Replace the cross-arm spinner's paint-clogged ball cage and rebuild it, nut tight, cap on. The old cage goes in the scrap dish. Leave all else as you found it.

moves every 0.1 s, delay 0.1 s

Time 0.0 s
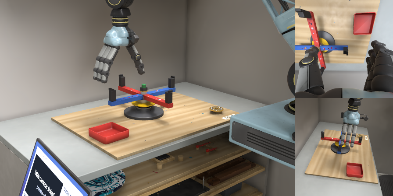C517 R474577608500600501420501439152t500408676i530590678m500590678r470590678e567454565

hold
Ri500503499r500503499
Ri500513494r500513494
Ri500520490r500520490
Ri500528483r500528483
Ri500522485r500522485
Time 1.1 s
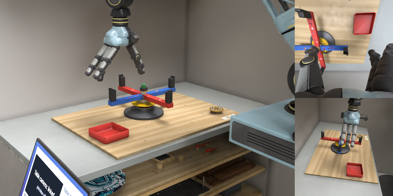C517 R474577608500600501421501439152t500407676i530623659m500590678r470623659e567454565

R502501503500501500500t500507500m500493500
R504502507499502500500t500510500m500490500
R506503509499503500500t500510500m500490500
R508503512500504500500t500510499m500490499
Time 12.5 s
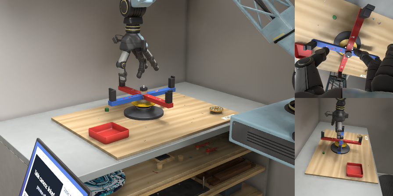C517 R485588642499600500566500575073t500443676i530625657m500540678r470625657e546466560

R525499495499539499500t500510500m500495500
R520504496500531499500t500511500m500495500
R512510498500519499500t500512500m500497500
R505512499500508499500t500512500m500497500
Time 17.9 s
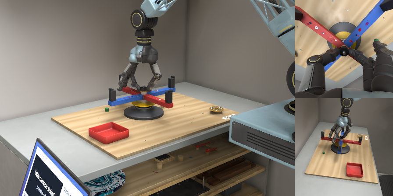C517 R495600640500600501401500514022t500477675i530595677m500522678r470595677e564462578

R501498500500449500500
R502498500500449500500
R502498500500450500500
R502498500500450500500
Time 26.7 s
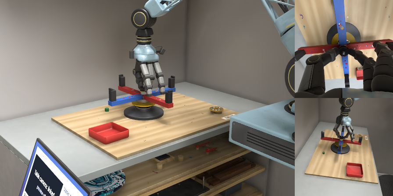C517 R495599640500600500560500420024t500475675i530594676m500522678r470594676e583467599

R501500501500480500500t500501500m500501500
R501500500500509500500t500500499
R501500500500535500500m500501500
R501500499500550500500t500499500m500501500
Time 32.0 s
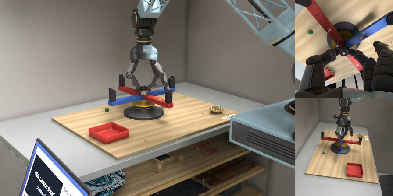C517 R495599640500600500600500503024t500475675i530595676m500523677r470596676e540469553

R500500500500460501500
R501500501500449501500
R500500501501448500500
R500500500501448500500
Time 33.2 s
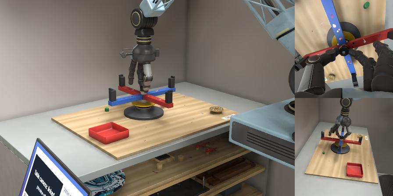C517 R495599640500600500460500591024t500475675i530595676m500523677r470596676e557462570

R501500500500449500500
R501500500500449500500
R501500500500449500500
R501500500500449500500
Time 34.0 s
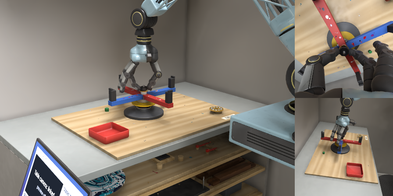C517 R495599640500600500404500472024t500476675i530595676m500523678r470596676e568462582

R501500500500449501500
R502500500500449500500
R502500500500448500500
R502500500500449500500
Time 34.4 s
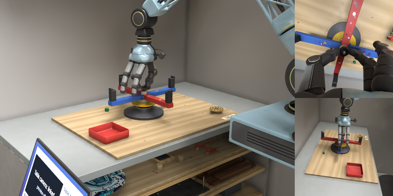C517 R495599640500600500446500416024t500476675i530595676m500523678r470596676e573463588

R502500500500449500500
R502501500500449500500
R502500500500448500500
R502500500500448500500
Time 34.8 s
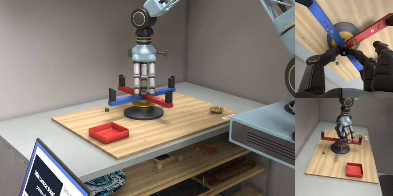C517 R494599640500600500514500401024t500475675i530595676m500523678r470596676e579464594

R502501501500449500500
R502500501500453500500t500507498m500489497r500499500
R502500501500466500500t500502499m500497499r500499500
R502501500500485500500t500499500m500501500r500501500
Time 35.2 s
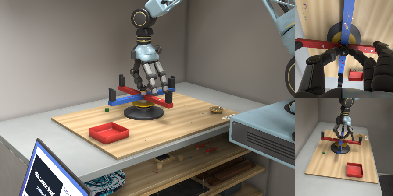C517 R494599640500600500573500432025t500475675i530595676m500523678r470595676e585467601

R502501500500515500500r500501500
R501501500499539500500m500501500
R500500500499551500500t500499500m500501500
R500500500500552499500t500497500i500504498m500504500r500503498
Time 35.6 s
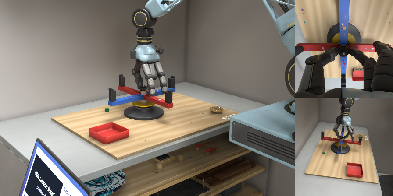C517 R495599640499600500554500416028t500473676i530595676m500524678r470596676e584467600

R501500500500552499500m500504500
R500499500500552500500
R500500500500552500500i500507497m500501500r500508496
R500500500500551499500i500516491r500516491
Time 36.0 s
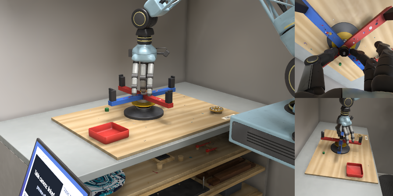C517 R495599641499600500484500401035t500470676i530598674m500528678r470599674e579464594

R500500499500551499500i500516491r500519488e483496481
R500500500500551500500i500514490r500516489
R500499500500551500500t500499500i500511492r500511491
R500500500500551500500i500509493
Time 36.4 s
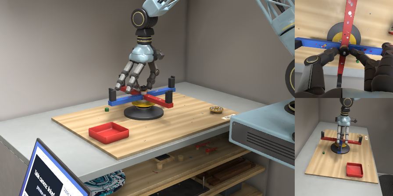C517 R495599640500600500423500436035t500470676i530616664m500528678r470620661e573462586

R500500500500551499500r500503497
R500500500500551499500i500503497r500503497
R500499500500552500500i500502498r500503497
R500500500500552500500r500503497
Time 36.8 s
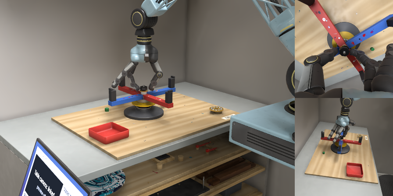C517 R495599640500600500400500502036t500469676i530623658m500528678r470620661e567462581

R500500499500551500500r500503497
R500500500500551500500r500503497
R500500500500551500500r500503497
R500499500500551500500r500503497
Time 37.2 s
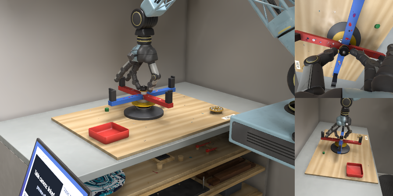C517 R495599641500600500426500567036t500469676i530624657m500528678r470617663e562462575

R500500499499551500500
R500500500499551500500r500505496e483503483
R500500500500551499500r500506495
R499500500500551499500
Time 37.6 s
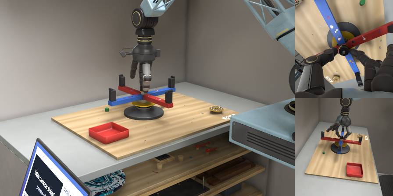C517 R495599641499600500488500599036t500469676i530624657m500528678r470617664e556462569

R499501499500551499500r500505496
R501500501500551500500r500505496
R500500500500551500500r500505496
R500500500500551500500r500503497
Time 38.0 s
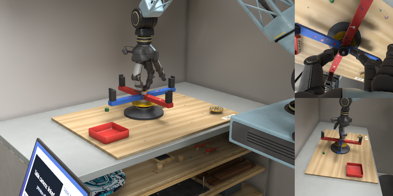C517 R495599641500600500556500583036t500469676i530624657m500528678r470622659e550464562

R500500500500551500500
R500500500500551499500
R500500499500545499500t500503500m500497500
R500501500500532500500t500505500m500495500
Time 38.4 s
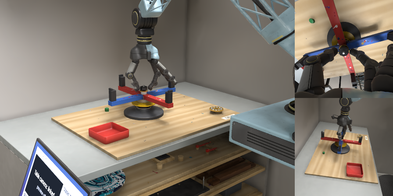C517 R495599640500600500597500526036t500469676i530624657m500528678r470624657e544467556

R500500500500518500500
Rt500505500m500495500
Rt500502500m500495500
Rm500498499
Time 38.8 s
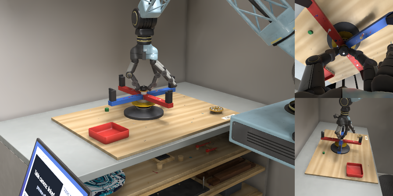C517 R495599640500600500600500503027t500474676i530624657m500524678r470624657e541469554

Rt500505498i500497503m500491497r500497503
Rt500510496i500494505m500485494r500493506
Rt500512496i500493506m500482494
Ri500492506m500482494r500492506
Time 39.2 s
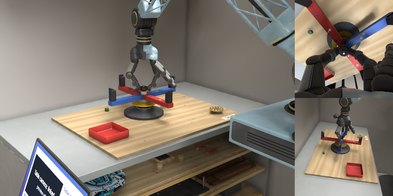C517 R495599640500600500600500504025t500475675i530621660m500523678r470620661e541469554

Ri500492506r500492506
Ri500492506r500492506
Ri500492505r500492505
Ri500492505r500492505
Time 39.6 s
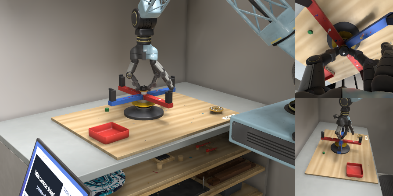C517 R495599640500600500600500504024t500475675i530611667m500522678r470611668e541469554

Ri500492505r500492505
Ri500492505r500492505
Ri500492504
R500499500
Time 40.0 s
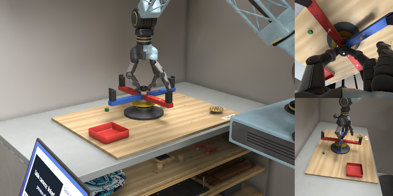C517 R495599640500600500600500504024t500475675i530602673m500523678r470602674e541469554

Ri500495502
hold
hold
R500499500500481501500
R500499500500461501500
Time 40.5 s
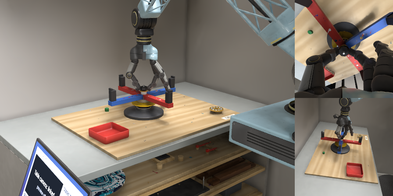C517 R495599640500600500600500505024t500475675i530596676m500523678r470600675e541469554

R500498500500449500500
R500499500500448500500
R500499500500448501500
R500499500500448501500
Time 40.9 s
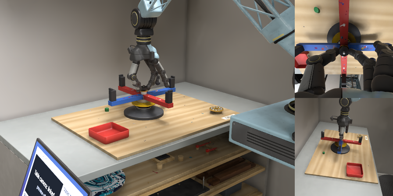C517 R495599640500600500574500567024t500475675i530596676m500523678r470599675e546466559

R500499500500448501500
R500499500500449500500
R500499500500449501500e513496513
R500499500500449501500
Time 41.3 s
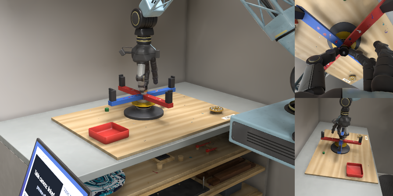C517 R495599640500600500512500599024t500475676i530596676m500523678r470599675e553463566

R501499500500449501500
R501499500500449500500
R501499500500448500500
R500499500500448500500
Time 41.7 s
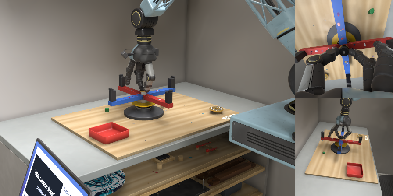C517 R495599640500600500444500583024t500475676i530596676m500523678r470599675e558462571

R501499500500449501500
R501499500500449501500
R501499500500449500500
R501499500500449500500
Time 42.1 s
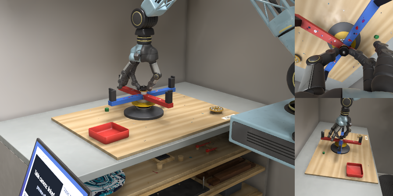C517 R495599640499600500403499525024t500475675i530596676m500523678r470599675e564461577

R501499500500449500500
R501499500500448500500
R501499500500448500500
R501499500500449501500
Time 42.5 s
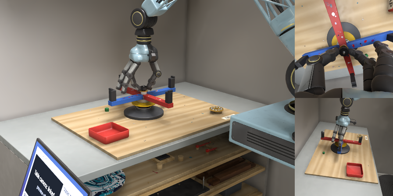C517 R495599640500600500411500455024t500475675i530596676m500523678r470599675e569462583

R501499500500449501500
R501499500500449500500
R501499500500449500500
R501499500500449500500
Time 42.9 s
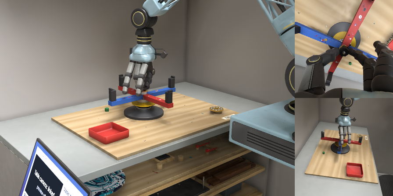C517 R495599640500600500461500408024t500475675i530596676m500523678r470599675e575463590

R501499500500448501500e513504514
R501499500500448500500
R501499500500449500500
R501499500500449500500
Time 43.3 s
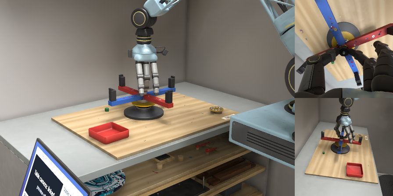C517 R494598640500600500532500405024t500475676i530596676m500523678r470599675e580465596

R502499500500453501500t500507498m500488496
R501499500500465501500t500502499m500497499
R501499500500485500500t500499500m500501500
R501499500500515500500
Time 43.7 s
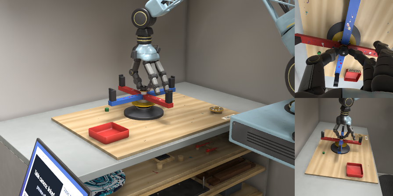C517 R494598640500600500578500437026t500474676i530596676m500523678r470599675e585468602

R501499500500539500500m500501500
R500499500500551500500t500499500m500501500
R500500500500552499500t500497500m500504500
R500500500500552499500t500496499m500505499
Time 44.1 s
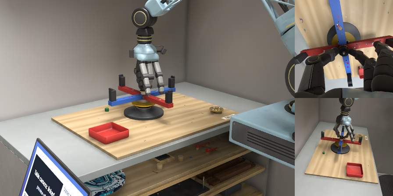C517 R495598640500600500537500407030t500472676i530596676m500525679r470599675e583466598

R500499499500551500500
R500499499500551500500t500499500i500510495m500502500r500508495
R500499500500551500500i500517491r500514491
R500500500500552499500i500517490m500499500r500515490
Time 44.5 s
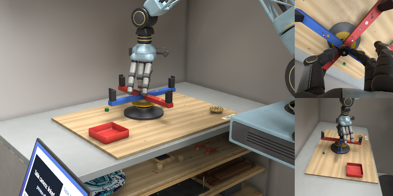C517 R495598640500600500467500406037t500469675i530601673m500529678r470603673e577463591

R500500500500552499500i500516489m500499500r500515489
R500500500500551500500i500513490r500512490
R500499500500551500500i500510492r500509493
R500499500499551500500
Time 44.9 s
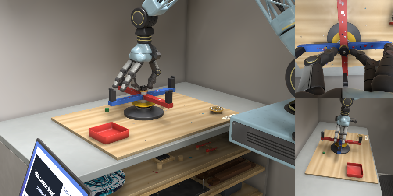C517 R495598640500600500413500451036t500470676i530621660m500529678r470620660e572462585

R499499500499551500500r500503498
R500500500500551499500
R500499499500551499500i500501499e483499481
R499499499500551500500
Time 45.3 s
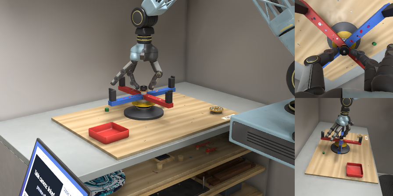C517 R495598640500600500402500520036t500470676i530624658m500529678r470625657e566461579

R500499500500551500500
R501500501500551499500
R500500500500551499500
R499500499500551500500
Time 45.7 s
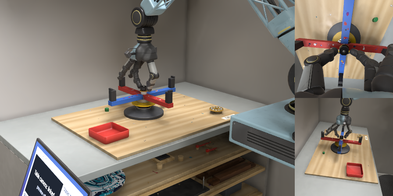C517 R495598641500600500439500579036t500470676i530625657m500529678r470625657e560461573

R500499499500552500500
R501499500500552500500
R500500500500551499500
R500500500500551499500
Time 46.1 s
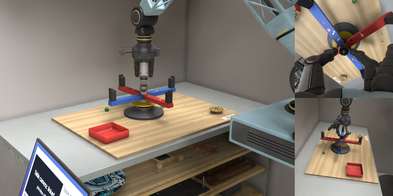C517 R495597640499600500507500600036t500470676i530625657m500529678r470625657e555462567

R500500500500550500500t500501500m500499500
R500500500500540500500t500504500m500496500
R500500500500526500500t500505500m500495500
R500500501500512500500t500505500m500495500
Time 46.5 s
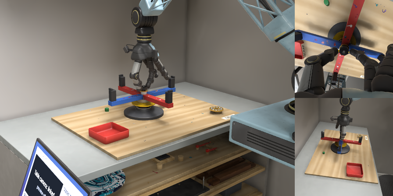C517 R495597640500600500563500577032t500471676i530625657m500527678r470625657e550464561

R500500501500504500500t500505500m500495500
Rt500501500m500499500
Rt500505498i500497502m500493497r500498501
Rt500509497i500493506m500486495r500494505
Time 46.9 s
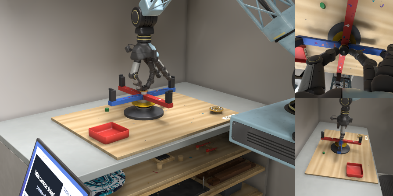C517 R495597640500600500569500573027t500474676i530624657m500524678r470625657e549464561

Rt500511496i500493506m500482494r500491507
Ri500492506m500483494r500492506
R500499500500492500500t500511496i500492506m500483494r500495504
R501499500500474500500i500492506r500498501
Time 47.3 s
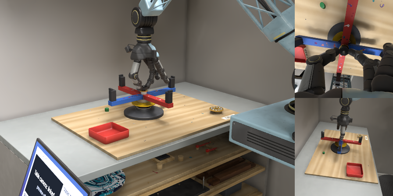C517 R495598640500600500568500573024t500475675i530616664m500523678r470610669e549464561

R501499500500458500500i500492505
R501499500500450500500i500492505r500500499
R501499500500448500500i500492505e513496513
R501499500500448501500i500492505r500504497
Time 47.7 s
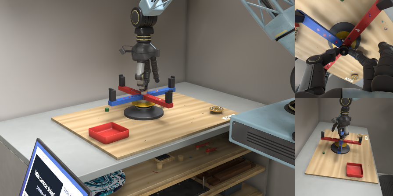C517 R495597640500600500518500598024t500475675i530606670m500523678r470603673e553463565

R501499500500448501500i500492504r500505497
R501499500500449501500
R501499500500449500500
R501499500500449500500i500497501
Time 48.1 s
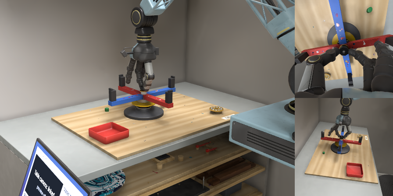C517 R495597640500600500449500586024t500475675i530597675m500523678r470606671e558461570

R501499500500448500500
R501499500500448501500
R501499500500448501500
R501499501500449500500
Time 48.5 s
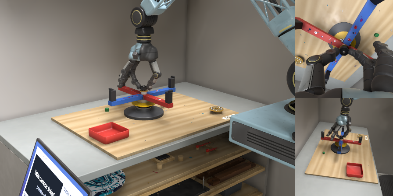C517 R495597640500600500405500530024t500475675i530595676m500523678r470608670e564461576

R501499500500449500500
R501499500500449500500
R501499500500448501500
R501500501500448501500
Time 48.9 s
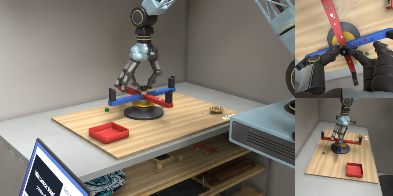C517 R495597640500600500408500461024t500476675i530595676m500523678r470608670e570461582

R501499501500449500500
R501499500500449500500e511503512
R501500500500449500500
R501499500500449501500
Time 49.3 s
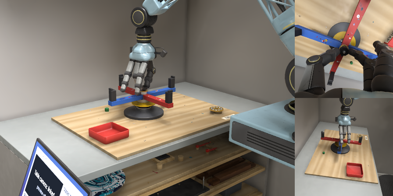C517 R495597640500600500457500410024t500476675i530595676m500523678r470608670e575462588

R501500500500448501500
R501500500500448500500
R501500500500449500500
R501500500500449500500
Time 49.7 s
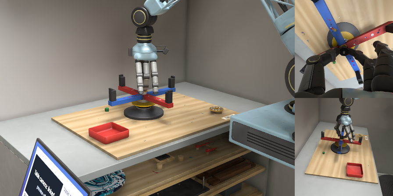C517 R495597640500600500527500404024t500476675i530595676m500523678r470608670e580464595

R501500500500451501500
R501499500500467500500
R501497500500486500500
hold
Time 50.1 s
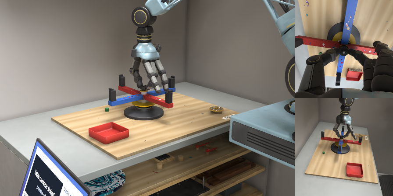C517 R495597640500600500574500433024t500475675i530595676m500523678r470608670e585467601

hold
hold
R501491500500500500500
R501482498
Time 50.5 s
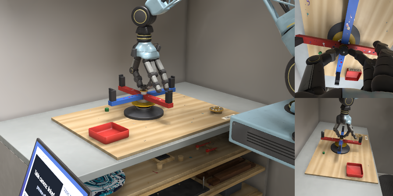C517 R495596640500600500574500433024t500475675i530595676m500523678r470608670e586467601

R499471489500502500500
R495469478500504500500
R490479464500506500500
R488495453500508500500
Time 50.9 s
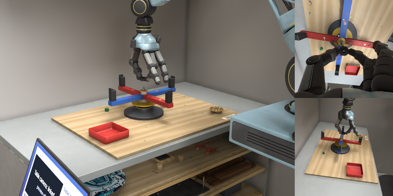C517 R494586635500600500572501431024t500475675i530595676m500523678r470608670e588462596

R487510449499509499500
R487516449499509499500
R488521451500509500500
R489524453500508500500
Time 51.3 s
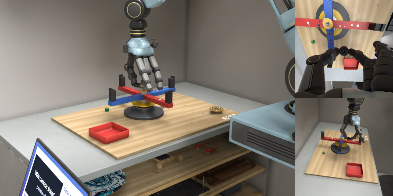C517 R489590615500600500563500422024t500475675i530595676m500523678r470608670e583458588

R490530457500507500500
R490537463499506500500
R493545472500505500500
R495548480500504500500
